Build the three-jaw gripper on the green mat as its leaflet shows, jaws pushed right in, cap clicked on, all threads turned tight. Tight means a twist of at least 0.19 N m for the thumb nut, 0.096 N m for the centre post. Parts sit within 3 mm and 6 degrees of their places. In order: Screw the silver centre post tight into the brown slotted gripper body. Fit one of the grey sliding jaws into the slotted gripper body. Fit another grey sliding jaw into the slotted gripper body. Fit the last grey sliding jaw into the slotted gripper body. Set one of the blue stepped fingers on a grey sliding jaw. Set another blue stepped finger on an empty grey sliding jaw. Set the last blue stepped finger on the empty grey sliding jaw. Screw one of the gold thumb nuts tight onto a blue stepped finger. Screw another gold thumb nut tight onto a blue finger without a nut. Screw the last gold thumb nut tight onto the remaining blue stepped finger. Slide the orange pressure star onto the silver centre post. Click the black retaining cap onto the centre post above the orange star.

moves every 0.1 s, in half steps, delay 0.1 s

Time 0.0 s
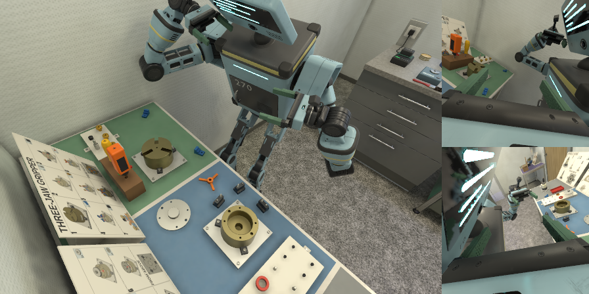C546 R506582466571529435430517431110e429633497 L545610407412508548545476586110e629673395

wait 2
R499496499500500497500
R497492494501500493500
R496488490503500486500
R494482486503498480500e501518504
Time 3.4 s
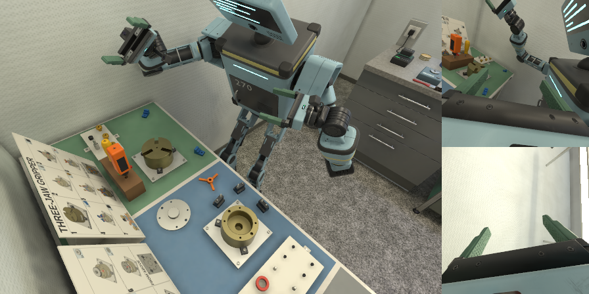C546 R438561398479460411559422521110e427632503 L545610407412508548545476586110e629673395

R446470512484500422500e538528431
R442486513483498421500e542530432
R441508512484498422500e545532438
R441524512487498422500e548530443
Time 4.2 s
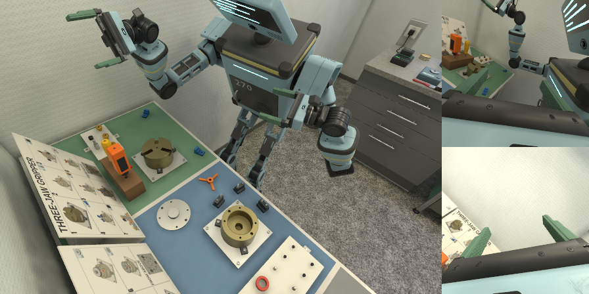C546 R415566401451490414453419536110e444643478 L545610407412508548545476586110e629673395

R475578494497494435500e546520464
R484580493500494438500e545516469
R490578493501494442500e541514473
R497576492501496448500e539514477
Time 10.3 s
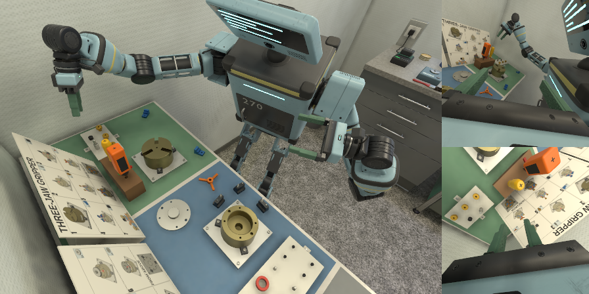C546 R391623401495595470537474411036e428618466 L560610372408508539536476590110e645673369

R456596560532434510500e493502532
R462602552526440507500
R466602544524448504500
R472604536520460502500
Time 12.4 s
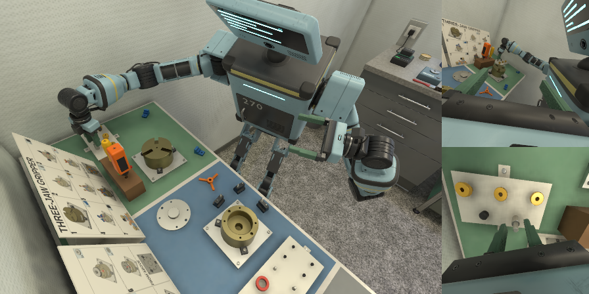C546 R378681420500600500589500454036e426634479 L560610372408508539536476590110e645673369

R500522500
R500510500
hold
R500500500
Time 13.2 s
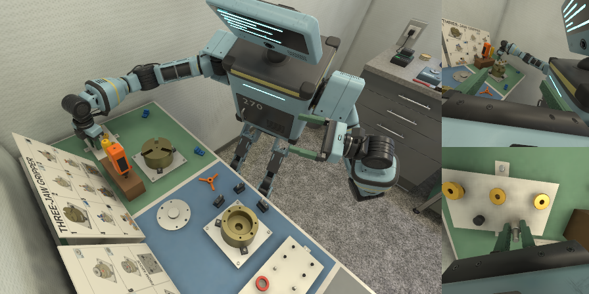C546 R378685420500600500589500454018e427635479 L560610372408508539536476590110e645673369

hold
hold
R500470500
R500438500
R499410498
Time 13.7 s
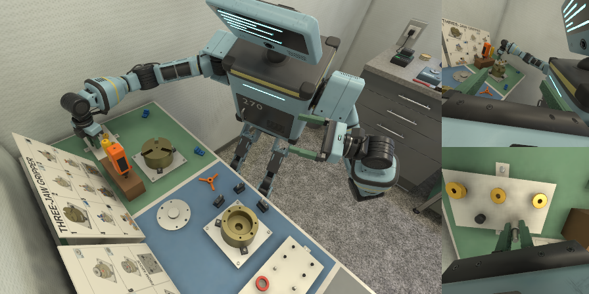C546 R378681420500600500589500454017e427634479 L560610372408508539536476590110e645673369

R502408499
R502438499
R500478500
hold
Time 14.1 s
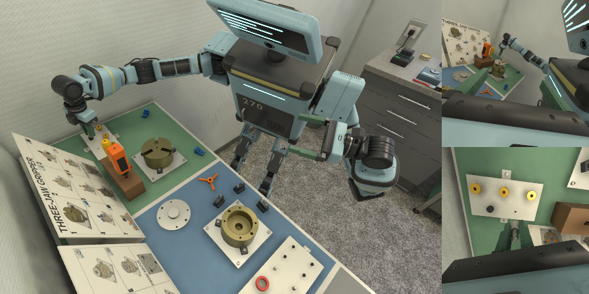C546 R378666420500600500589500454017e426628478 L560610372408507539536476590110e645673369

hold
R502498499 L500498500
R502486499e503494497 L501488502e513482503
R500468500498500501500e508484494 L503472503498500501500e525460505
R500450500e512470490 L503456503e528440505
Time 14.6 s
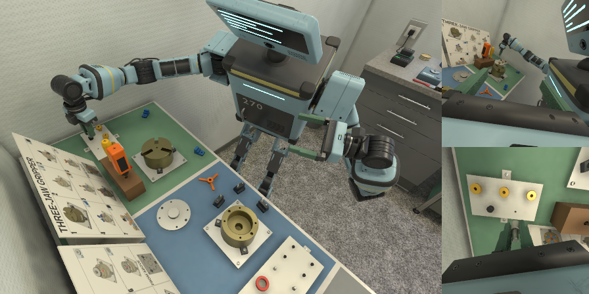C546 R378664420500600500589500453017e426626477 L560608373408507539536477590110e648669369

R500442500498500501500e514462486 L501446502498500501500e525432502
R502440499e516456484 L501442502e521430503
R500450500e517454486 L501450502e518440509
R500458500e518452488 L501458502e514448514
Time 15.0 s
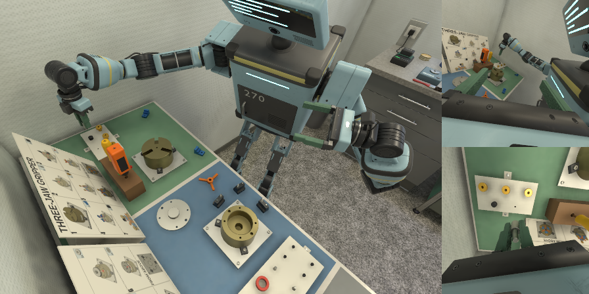C546 R378653420499600498588500453017e429619475 L560598373408507539537478590110e651657369

R501462502e520452486 L501464502e514450517
R501462502e523450484 L500462500e516448516
R503468500e528448477 L497466497e517446517
R503488500503498500500e539442468 L498482494502500499500e518454524
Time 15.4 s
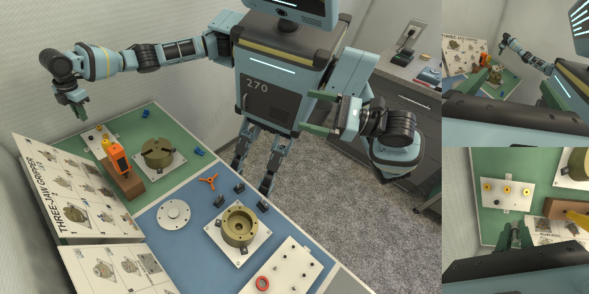C546 R378642420499600498588500453017e435605470 L560587374408507539537478590110e655643372

R502508499504498499500e531458469 L496500493503500497500e518470522
R500514500504500499500e515486480 L498508494
Re501508494 L497508497
R497492500
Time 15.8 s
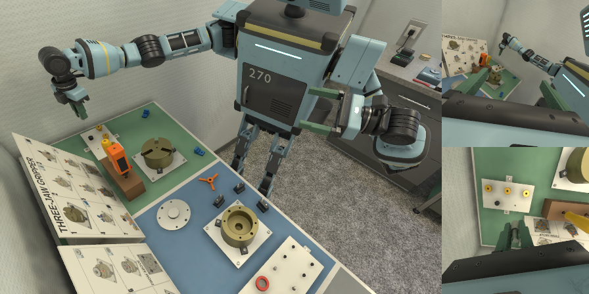C546 R379645420500600501589500454017e439601465 L560588372408507539537476590110e657640375

hold
hold
B501504500
B503511500
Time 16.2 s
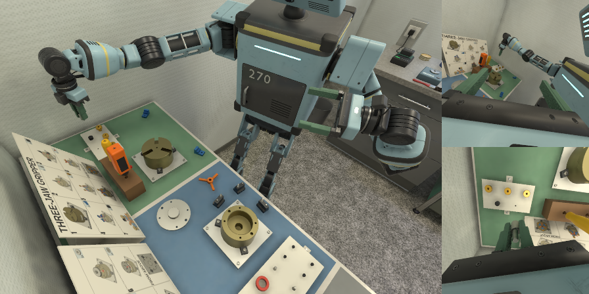C546 R378643420500600500589500454017e439601466 L560587373408507539537476590110e657639375

B505518500
B506525500
B507530500
B508532500
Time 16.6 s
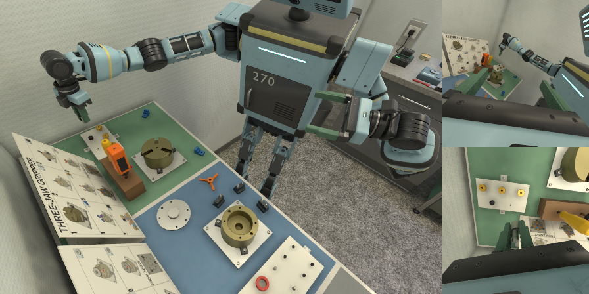C546 R384643413500600500589500454017e446601458 L566587366408508539537476590110e665639367

B508531500
B507529500
B506523500
B504515500
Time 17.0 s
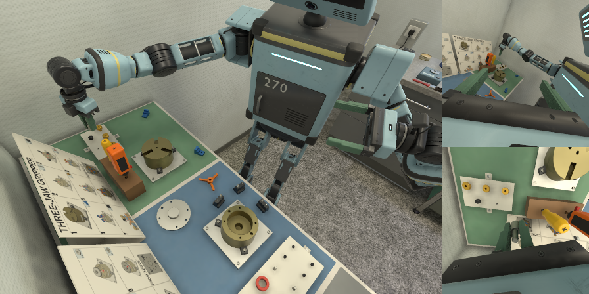C546 R393643404500600500589500454017e453601451 L574587357408507539537476590110e672639360

B502508500
hold
R497500503
hold
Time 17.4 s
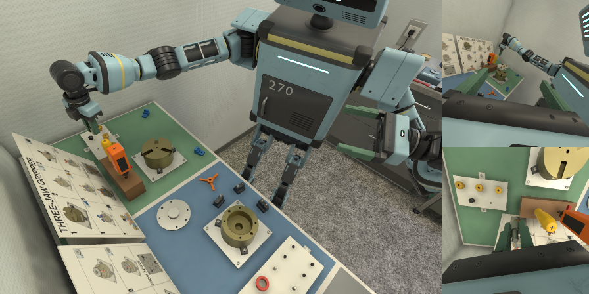C546 R396643401500600500589500454017e456601447 L577587354408507539537476590110e675639356

hold
hold
R511496501500480500500
R524494504500456500500
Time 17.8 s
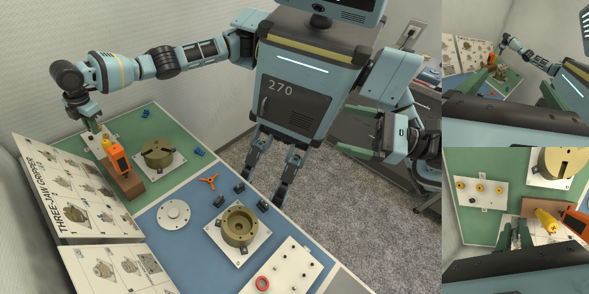C546 R395643401500600500589500454017e456600447 L577587354408507539537476590110e675639356

R534494506499436498500
R541496505499424498500
R545500504502418499500
R546504506502414499500
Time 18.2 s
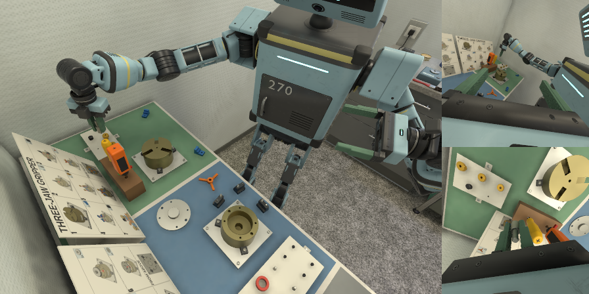C546 R403642402499600500600501503017e454610457 L577587354408507539537477590110e675639356

R546506506499414498500e491512546
R544506506499414498500e487496553
R544508506499414498500e487490547
R546512506500416497500
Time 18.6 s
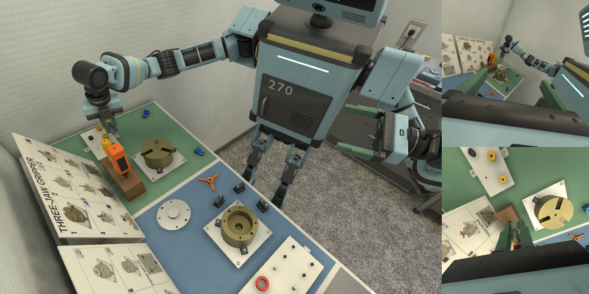C546 R412643403499600500583501556017e452611465 L577587354408507539537477590110e675639356

R545508504500416500500
R546514506500414500500
R546514506500416500500
R546516506500414500500
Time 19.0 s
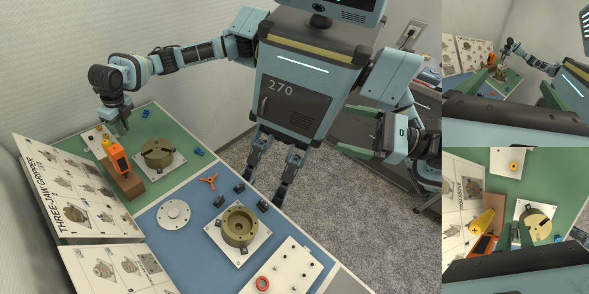C546 R422646405499600500533500594017e451612473 L577587354408507539537476590110e675639356

R545518504500414500500
R545520504502414499500
R544522506502416499500
R546526506499416498500
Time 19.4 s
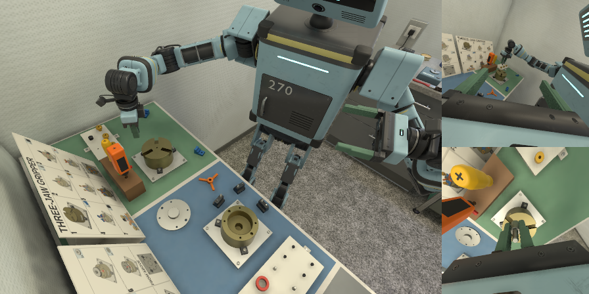C546 R432650406499600500470500595017e451613478 L577587354408507539537476590110e675639356

R545532504499418498500
R541534505500424500500
R532536504500438500500
R524536504500454500500
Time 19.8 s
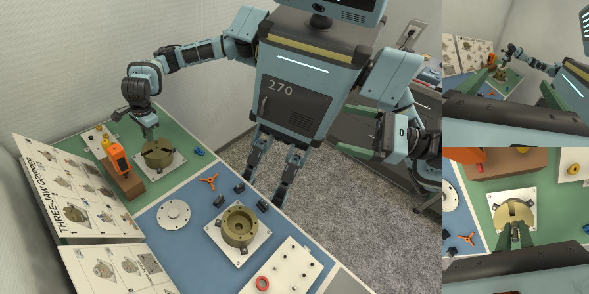C546 R442657407500600500421500561017e452615482 L577587354408507539537477590110e675639356

R514528501500472500500
R508520501500484500500
R503510500
hold
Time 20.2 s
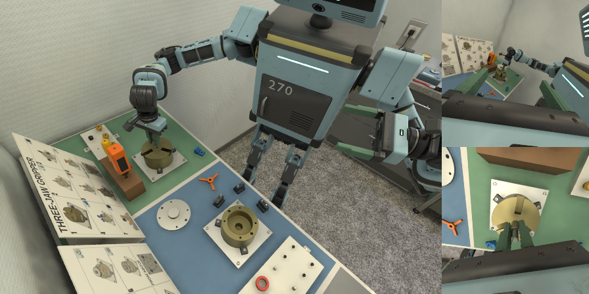C546 R445663408500600500408500540017e452617483 L577587354408507539537477590110e675639356

hold
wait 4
R501500502
R501504504
R501508504
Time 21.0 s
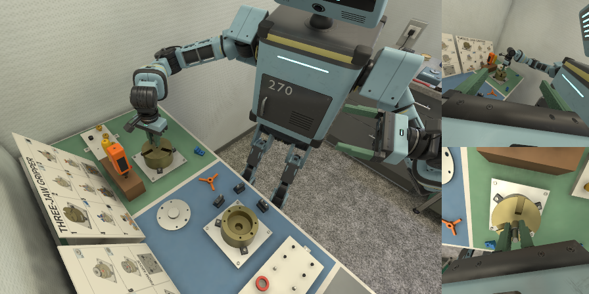C546 R445664408500600500408500539017e452617484 L577587354408507539537477590110e675639356

R502508506
R502508506
R501508504
R501510502
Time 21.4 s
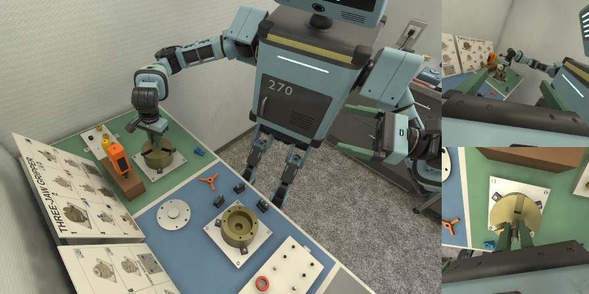C546 R446665409500600500408500540017e452617485 L577587354408507539537477590110e675639356

R500510500
R499510498
R500510500
R500500500
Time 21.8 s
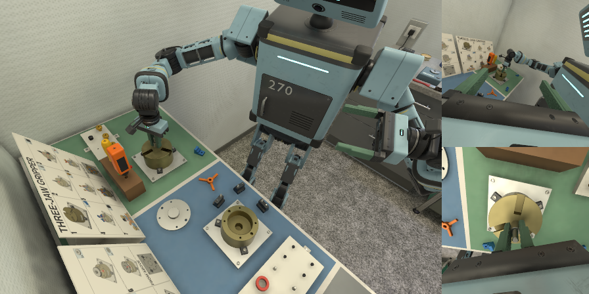C546 R446667409500600500408500539017e453618485 L577587354408507539537477590110e675639356

hold
hold
hold
hold
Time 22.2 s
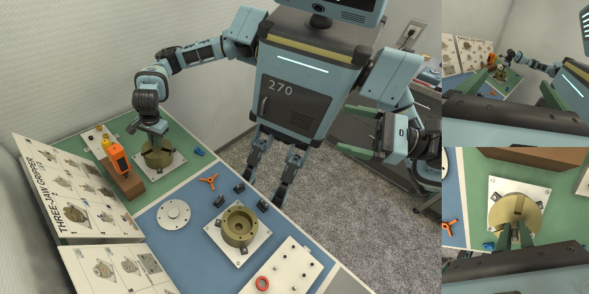C546 R446667409500600500408500540017e453618485 L577587354408507539537476590110e675639356

hold
R498500501500546500500
R498500501500592500500
R498500501500612500500
R500500500499612498500
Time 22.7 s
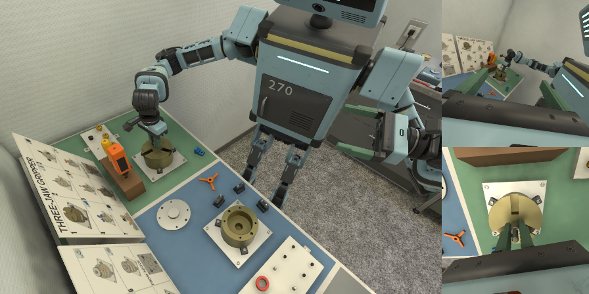C546 R446667409500600500426500567017e453619485 L577587354408507539537477590110e675639356

R501500502499614498500
R501500502500612497500
R501500502500612497500
R501500502499612498500
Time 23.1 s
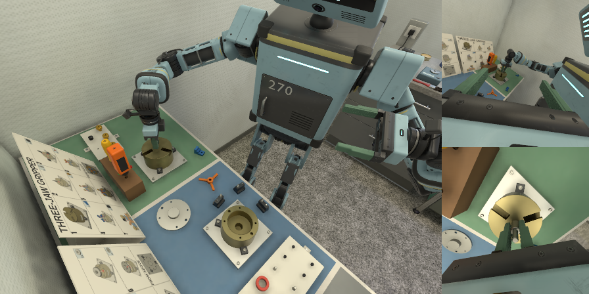C546 R446667409500600500501500600017e454622485 L577587354408507539537477590110e675639356

R501500502499614498500
R501500502499614498500
R501500502499612498500
R501500502499612498500
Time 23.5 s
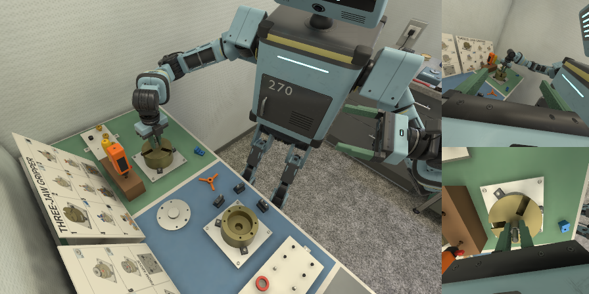C546 R446667409500600500581500558017e456626484 L577587354408507539537476590110e675639356

R501500502499612498500e504510499
R501500502499612498500
R501500502499614498500
R501500502499614498500
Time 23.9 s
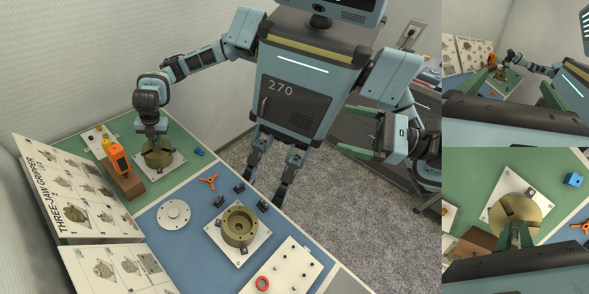C546 R446667409500600500599500490017e456628483 L577587354408507539537476590110e675639356

R501500502499612498500
R501500502499614498500
R501500502500614497500
R501500502500612497500
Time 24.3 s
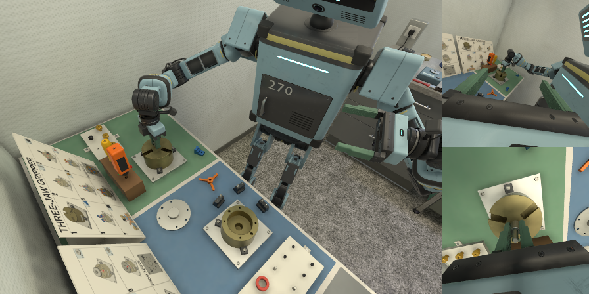C546 R446667409500600500558500419017e459632482 L577587354408507539537476590110e675639356

R501500502500612500500
R501500502502612499500
R501500502500612497500
R503500503500612500500e517522489
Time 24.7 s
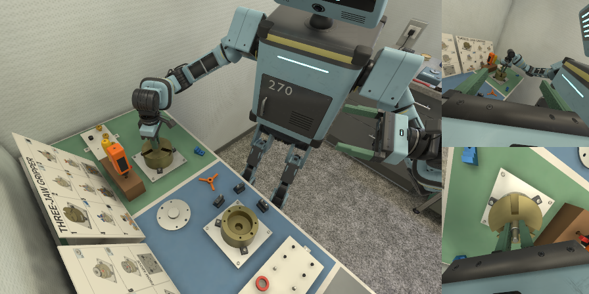C546 R445667409500600500479500402017e462638479 L577587354408507539537477590110e675639356

R503500503502612499500e509510495
R503500503502606499500e502502499
R503500503500568500500
hold
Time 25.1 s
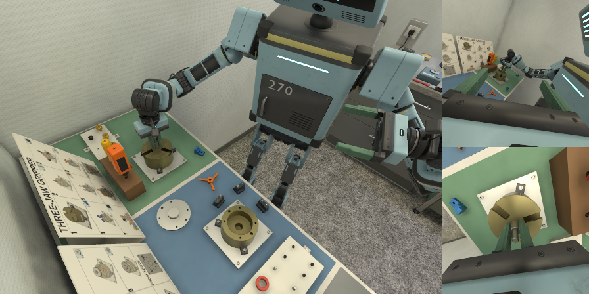C546 R445667409500600500414500449017e465641478 L577587354408507539537477590110e675639356

hold
hold
R501498502500500500500
hold
hold
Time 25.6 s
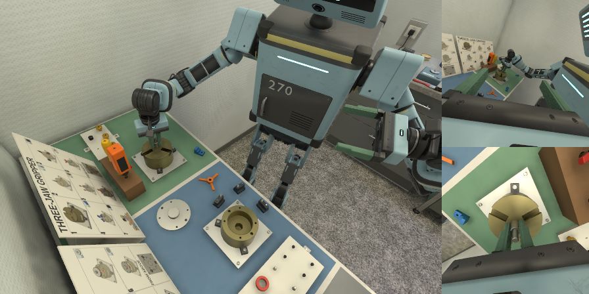C546 R445667409500600500409500459017e465641478 L577587354408507539537476590110e675639356

hold
R500500500500500500500
hold
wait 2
R501498502500490500510
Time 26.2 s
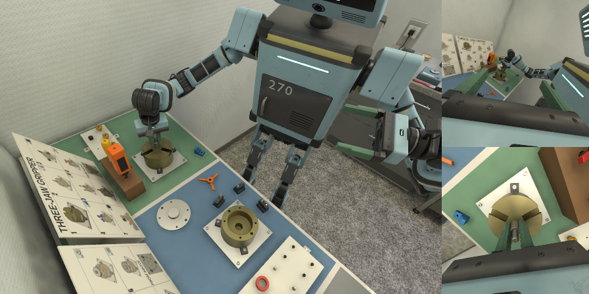C546 R445667409500600500409500459017e465641477 L577587354408507539537477590110e675639356

R500498500500452500508e471460521
R500498500500412500500e448420538
R500500503500394500500e451416535
R500500503499390498500
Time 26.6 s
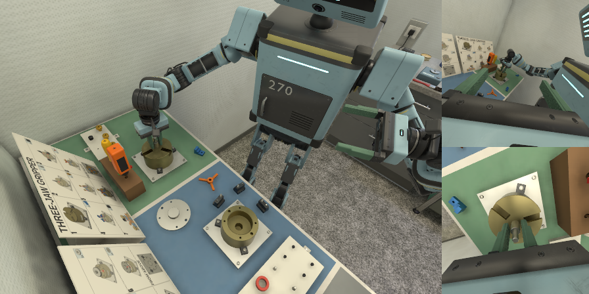C546 R446667409499600500434500425025e457629483 L577587354408507539537477590110e675639356

R500500500499390498500
R499500498499390498500
R500500500500390500500
R500498500498390501500
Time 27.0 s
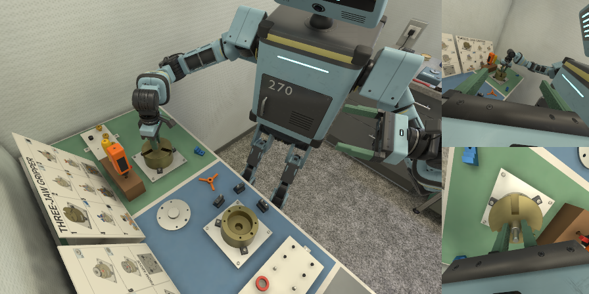C546 R446667409501600500500500400025e456626484 L577587354408507539537476590110e675639356

R500500500498390501500
R500500500500390500500
R500500500500392500500
R500500500500390500500e493482504
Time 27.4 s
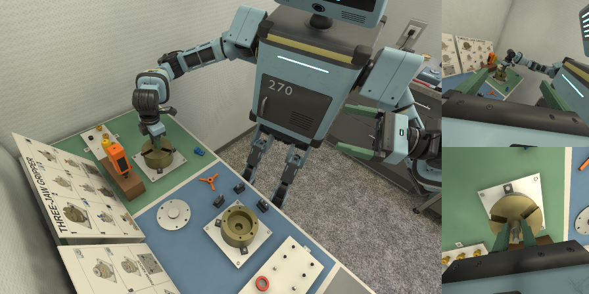C546 R446667409500600500572500431025e454623485 L577587354408507539537477590110e675639356

R500498500500390500500
R500498500498390501500
R499500498498392501500
R498500501501392502500
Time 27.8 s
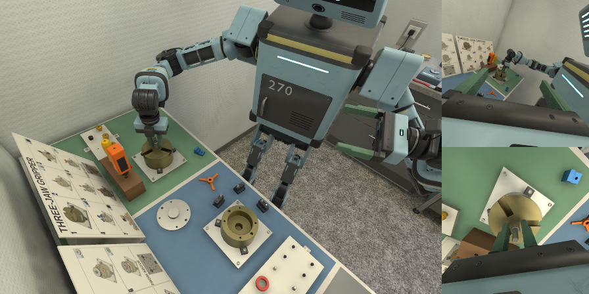C546 R446667409500600499599500515025e453619485 L577587354408507539537477590110e675639356

R498500501501390502500
R500500500500390500500
R502500499500390500500
R499498498498390501500
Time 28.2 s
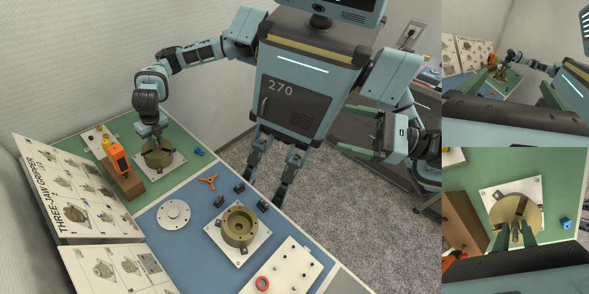C546 R446667409500600500565500576025e452618485 L577587354408507539537477590110e675639356

R500500500498392501500
R500500500500390500500
R500500500500390500500
R500500500500390500500
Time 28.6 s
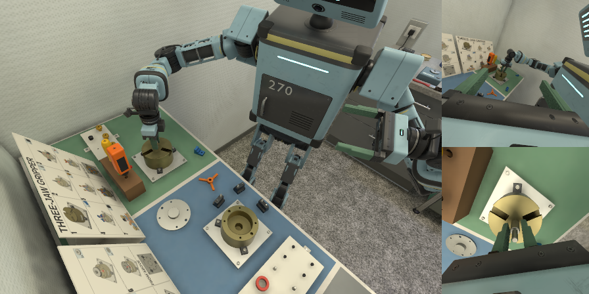C546 R446667409501600500479500598025e452616485 L577587354408507539537477590110e675639356

R500500500498390501500e496486501
R500500500498398501500
R498498501500436500500
R500500500500476500500
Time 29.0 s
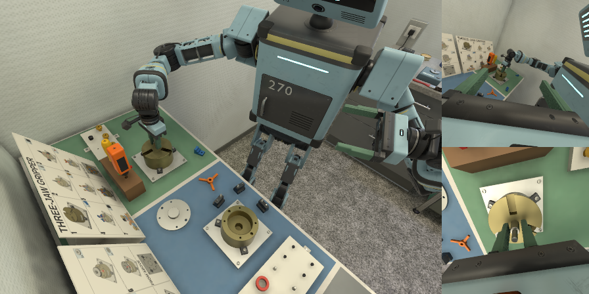C546 R446667409500600500422500562025e451614486 L577587354408507539537476590110e675639356

hold
hold
R500500500500546500485
R500500500500592500500
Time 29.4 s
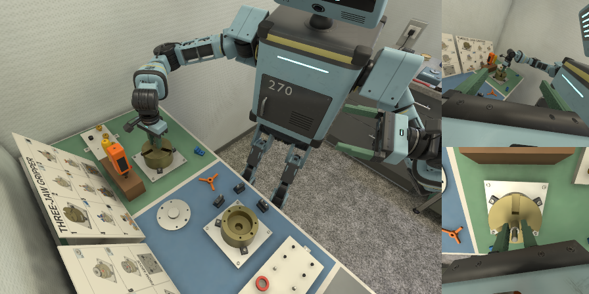C546 R446667409500600500415501553025e451614486 L577587354408507539537477590110e675639356

R498500501502610499500
R498500501502610499500
R498500501500610500493
R498500501500612500500
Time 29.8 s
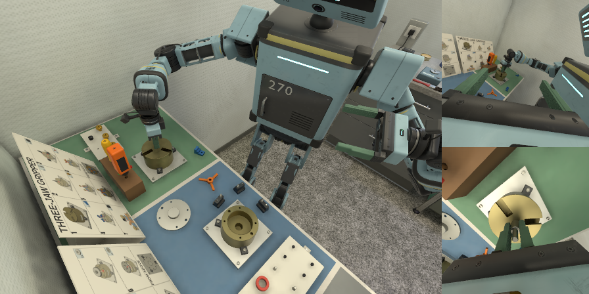C546 R446667409500600500473500596017e452616485 L577587354408507539537477590110e675639356

R498500501500610500500e502502499
R498500501500610500500
R498500501502610499500
R498500501500612497500
